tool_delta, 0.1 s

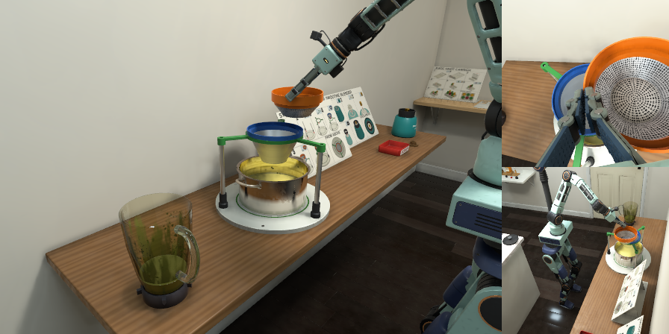R 130 190 1079, -64 72 26, 37 0 93, 2. Base. Camera 564, 0 37 93, 100 0 0

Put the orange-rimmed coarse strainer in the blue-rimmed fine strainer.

R509451519508501492498
